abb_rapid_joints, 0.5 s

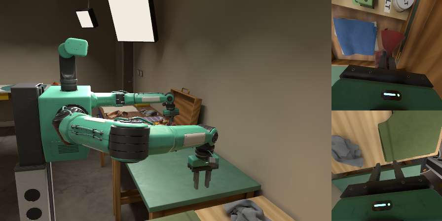R joints 114 66 -121 103 -83 79 -58, 554 -420 141, 0 1 -100, -100 -4 0, 36. L joints 77 50 -72 71 77 -88 113, 720 447 117, 13 1 -99, 99 7 13, 4. Torso joints 647. Base. Camera 150 -1209 648, 29 93 -24, 96 -29 3
T_ROB_R: MoveAbsJ [113.6,66.0,-121.0,103.2,-82.6,78.8,-58.1], vmax, fine, tool0;
T_ROB_R: g_MoveTo 36.4;
T_ROB_L: MoveAbsJ [76.6,50.5,-71.8,71.1,76.7,-87.6,112.6], vmax, fine, tool0;
T_ROB_L: g_MoveTo 4.4;
Set_torso [647.5];
Set_base [0.0,0.0,0.0];

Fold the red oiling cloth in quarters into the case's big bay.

T_ROB_L: MoveAbsJ [74.2,55.2,-71.0,79.8,76.4,-86.4,116.9], vmax, fine, tool0;
T_ROB_L: g_MoveTo 1.9;
Set_base [0.1,0.0,0.0];
